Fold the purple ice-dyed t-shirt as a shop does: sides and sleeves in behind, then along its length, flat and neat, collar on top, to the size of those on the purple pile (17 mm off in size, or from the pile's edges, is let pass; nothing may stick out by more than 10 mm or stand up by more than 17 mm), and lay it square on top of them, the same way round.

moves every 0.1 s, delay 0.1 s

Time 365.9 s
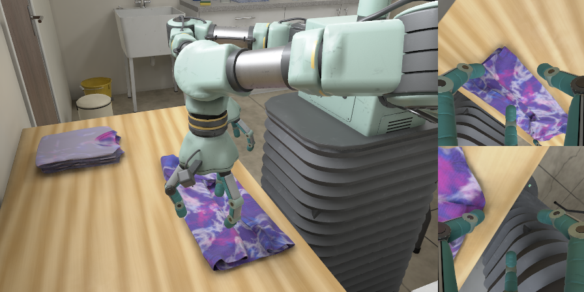C529 R510617465531594513588466535081t500451646i542524647m458524647e472553524 L496596369500600499402500480081t500548647i542476646m458476646e553521332

R492499498
R492499498
R491499498
R491498498
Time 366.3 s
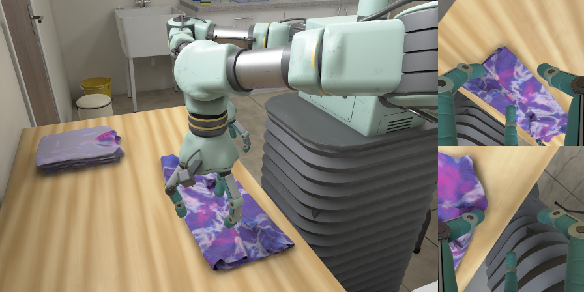C529 R507617464531594513588466535081t500451646i542524647m458524647e472553524 L496596369500600499402500480081t500548647i542476646m458476646e553521332

R491492498
R491486498
R483477497
R473474496
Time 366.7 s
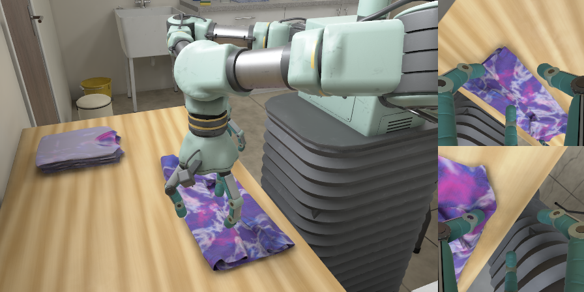C529 R504616463531594513588466535081t500451646i542524647m458524647e472551524 L496596369500600499402500480081t500548647i542476646m458476646e553521332

R462478493
R458488491e499485490
R459500490e498490486
R463508490e497497485
